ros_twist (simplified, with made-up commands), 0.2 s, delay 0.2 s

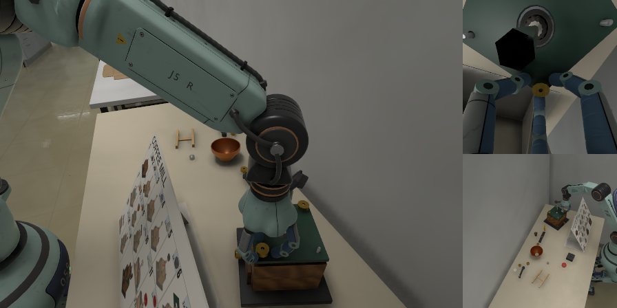R 467 -235 904, 0 -1 -100, -17 -99 0, 31, tips 0 -23 146, 20 12 146, -21 11 147. Base. Camera 316 -458 1303, 30 76 -57, 93 -37 -1

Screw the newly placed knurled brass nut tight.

twist: {linear: {x: -0.004, y: -0.002, z: 0.001}, angular: {x: -0.01, y: -0.01, z: 2.08}}
gripper: {position: 0.031}
thumb: {thumb_x: 0.000, thumb_y: 0.000, thumb_z: 0.000}
index: {index_x: 0.000, index_y: 0.000, index_z: 0.000}
middle: {middle_x: 0.000, middle_y: 0.000, middle_z: 0.000}
cmd_vel: {linear: {x: 0.000, y: 0.000}, angular: {z: 0.00}}
